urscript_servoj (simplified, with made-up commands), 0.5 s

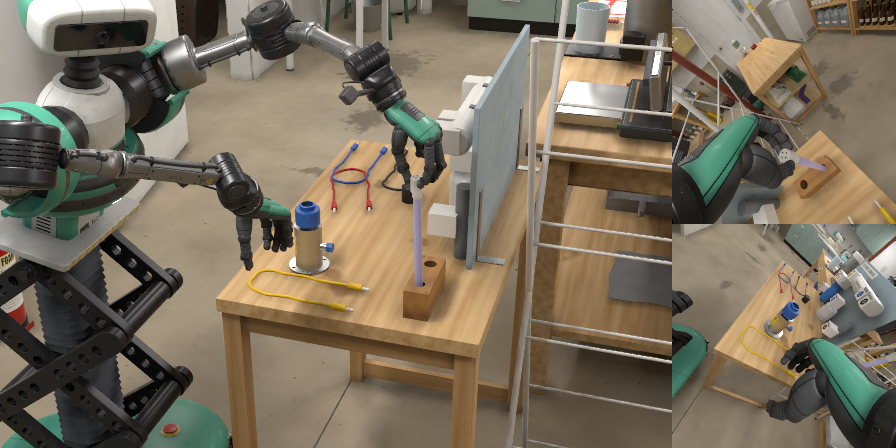R joints -40 134 47 117 135 -37 -43, 437 -70 918, 0 -1 -100, 12 99 -1, 59, tips 15 10 124, 21 84 125, 4 84 125, -12 85 122, -27 84 111. L joints 125 23 -107 68 -89 61 -142, 684 71 1036, 0 0 -100, -98 18 0, 13, tips 16 -34 123, 24 -61 125, 5 -63 124, -10 -40 63, -21 -39 57. Torso joints 192. Base. Camera 1074 -1441 1760, -30 83 -46, 94 33 -2
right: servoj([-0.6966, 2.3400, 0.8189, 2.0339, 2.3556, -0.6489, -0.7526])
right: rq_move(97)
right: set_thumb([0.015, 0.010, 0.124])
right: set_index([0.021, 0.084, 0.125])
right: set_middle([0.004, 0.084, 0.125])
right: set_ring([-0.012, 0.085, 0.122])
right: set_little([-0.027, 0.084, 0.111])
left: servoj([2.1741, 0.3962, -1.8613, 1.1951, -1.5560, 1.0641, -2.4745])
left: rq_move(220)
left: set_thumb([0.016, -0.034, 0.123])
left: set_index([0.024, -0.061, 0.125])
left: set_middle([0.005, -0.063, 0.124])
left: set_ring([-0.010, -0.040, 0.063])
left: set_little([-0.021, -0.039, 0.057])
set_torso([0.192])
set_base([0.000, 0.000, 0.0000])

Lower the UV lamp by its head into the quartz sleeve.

right: rq_move(98)
right: set_ring([-0.012, 0.086, 0.122])
right: set_little([-0.028, 0.088, 0.110])
left: servoj([2.2346, 0.3489, -1.7972, 1.0761, -1.4913, 1.1751, -2.5662])
left: rq_move(255)
left: set_thumb([0.019, -0.063, 0.110])
left: set_index([0.021, -0.045, 0.119])
left: set_middle([0.005, -0.047, 0.117])
left: set_ring([-0.010, -0.041, 0.058])
left: set_little([-0.021, -0.040, 0.053])
set_base([0.000, 0.000, -0.0004])
